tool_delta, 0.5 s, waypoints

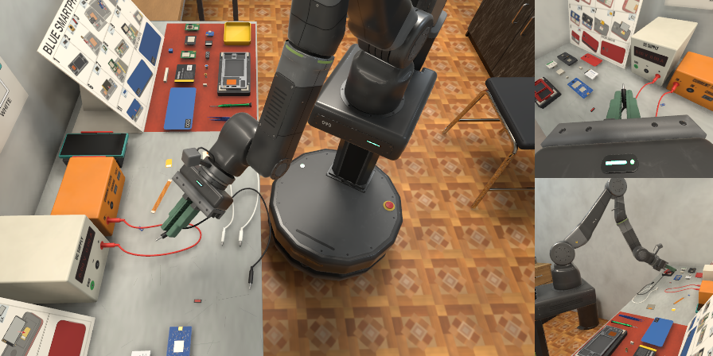R -170 624 294, -63 51 -58, -68 0 74, 8. Base. Camera 751, 2 83 55, 100 -2 0

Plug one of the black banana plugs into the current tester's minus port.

R489589515448480537492 B500500500
